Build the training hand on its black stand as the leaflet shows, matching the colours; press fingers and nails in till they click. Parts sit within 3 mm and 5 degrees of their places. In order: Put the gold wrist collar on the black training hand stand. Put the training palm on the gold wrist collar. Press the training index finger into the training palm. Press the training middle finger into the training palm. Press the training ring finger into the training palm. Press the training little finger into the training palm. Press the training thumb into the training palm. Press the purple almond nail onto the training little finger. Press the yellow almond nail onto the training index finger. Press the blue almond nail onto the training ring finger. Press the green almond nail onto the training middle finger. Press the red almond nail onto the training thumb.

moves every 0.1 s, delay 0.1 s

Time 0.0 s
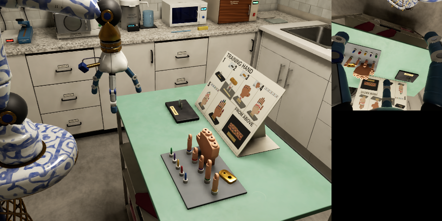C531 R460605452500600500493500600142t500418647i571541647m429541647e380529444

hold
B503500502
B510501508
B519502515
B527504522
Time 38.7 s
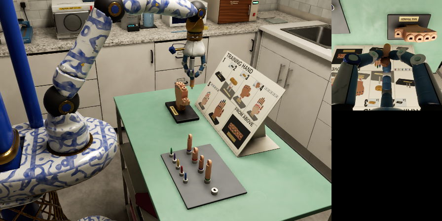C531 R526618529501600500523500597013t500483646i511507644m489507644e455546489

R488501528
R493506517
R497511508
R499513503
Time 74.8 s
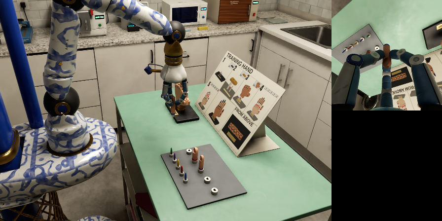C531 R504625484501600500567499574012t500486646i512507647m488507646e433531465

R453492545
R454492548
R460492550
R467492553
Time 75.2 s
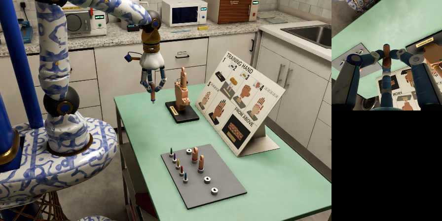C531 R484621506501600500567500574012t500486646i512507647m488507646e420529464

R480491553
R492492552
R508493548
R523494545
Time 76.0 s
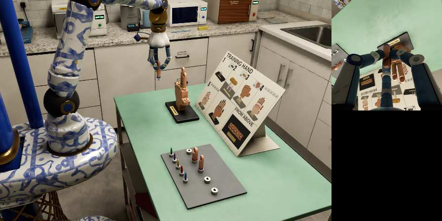C531 R498615542499600499568501573012t500486646i512507647m488507646e444539485

R548501525
R539504520
R527507514
R518510509
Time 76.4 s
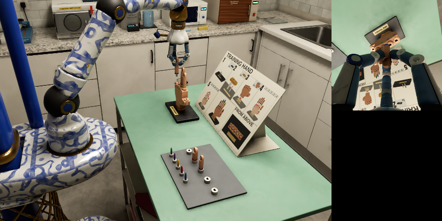C531 R515616551499600499568501573012t500486646i512507647m488507646e457550495

R509513505
R503514502
R500510500
hold
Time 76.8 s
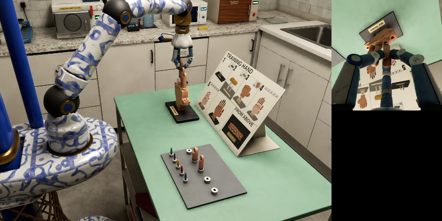C531 R517622552500600499568501573012t500486646i512507647m488507646e459552496

R500499500501500500500
R500499500i489492494m510495495
hold
R500501499
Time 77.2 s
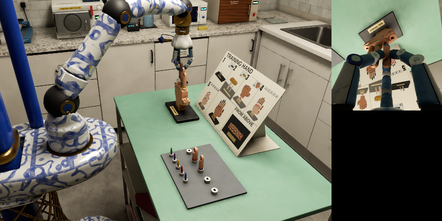C531 R517622552500600500568500573012t500486646i512507647m488507646e459552496

R500503497501499501500
R499505496502499501500
R499505497
R500504499
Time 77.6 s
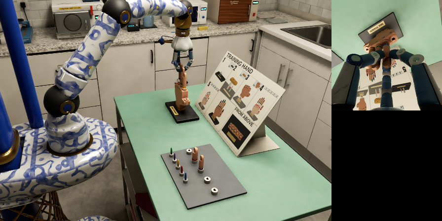C531 R517623551499600502567499574012t500486646i512507647m488507646e459551494

R501504499e499500502
R502504499e499500503
R501503500
R500504500
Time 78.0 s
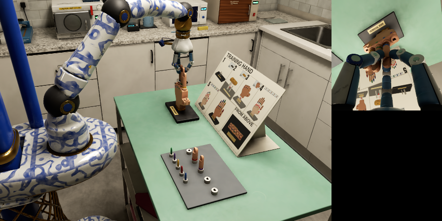C531 R518625551499600502567499574012t500486646i512507647m488507646e459551495

hold
hold
hold
R500501500t500514493i483489489m516491491
R500503500t500520488i475484481m524487484
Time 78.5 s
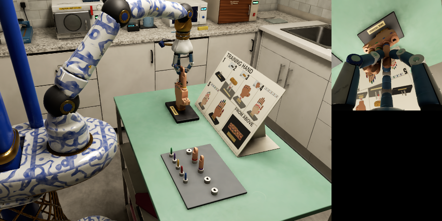C531 R518626551499600502567499574012t500486646i512507647m488507646e459551495

R500504500t500521488
R500503500i475484481
R500504500
R500505500i474484481
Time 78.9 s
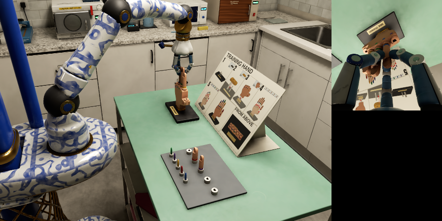C531 R518627551499600502567499574010t500487646i512507646m489507646e459551495

R500505500
R500507500
R500510500
R500512500
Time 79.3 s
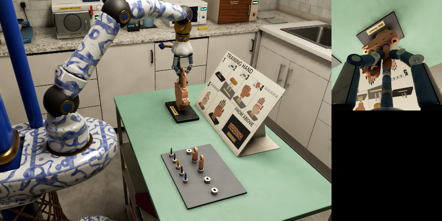C531 R517628551500600502567499574010t500487646i512507646m489507646e459551495

Rt500519489i474485482m524486483
hold
R501506500
R500501500
R500498500
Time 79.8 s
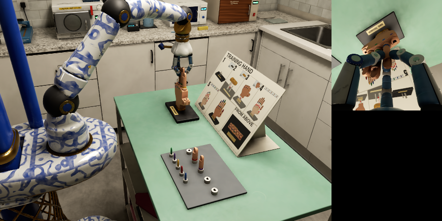C531 R517628551500600502567499574010t500487645i512507646m489506645e459551495

R500495500
Rt500517490i477487484m522488485
Rt500519489i476486482m523487483
Ri474485481m525486482
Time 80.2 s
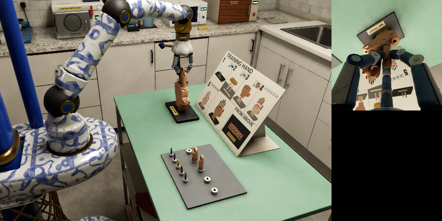C531 R517627551499600502567499574010t500487646i512507646m489506646e459551495

hold
Rt500515492i480488487m519489488
R500500500t500505498i493496497m507496497
R500502500t500499500i501500500m499500500
Ri501501500m499501500
Rt500499499i501501499m499501499
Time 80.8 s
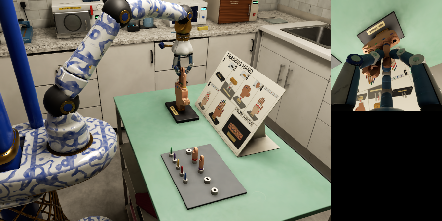C531 R518628551499600502567499574014t500485646i513508647m487507646e459551495

Rt500498499i501501499m499501499
R500498500t500497499i502501499m498501499
R500490500t500498500i502501500m498501500
R500480500i502501500
